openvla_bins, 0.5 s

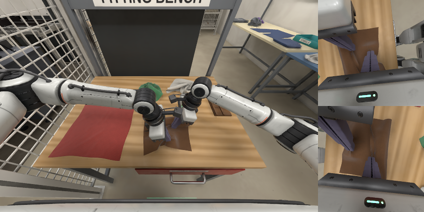R 80 102 554, -26 64 72, -1 -75 66, 2. L 40 148 491, 31 62 72, 0 75 -66, 2. Base. Head 0 49. Camera 1368, 0 -66 -75

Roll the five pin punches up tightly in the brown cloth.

127 126 122 128 128 128 0 131 120 111 128 128 128 2 128 128 128 128 128
